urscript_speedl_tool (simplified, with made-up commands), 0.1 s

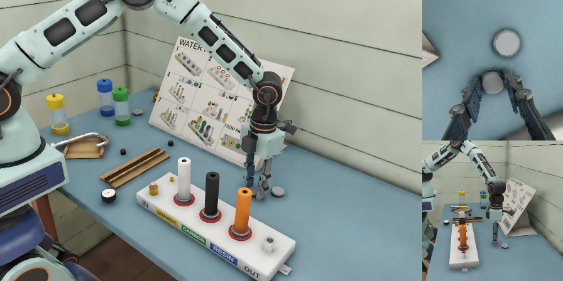R 143 607 768, 1 100 1, 59 0 -81, 36. Base. Camera 1471, 2 52 85, 100 -4 0

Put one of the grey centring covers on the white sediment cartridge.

speedl(in_tool([-0.002, -0.001, -0.101, 0.00, 0.00, 0.00]), a=5)
rq_move(198)
set_base([0.000, 0.000, 0.00])
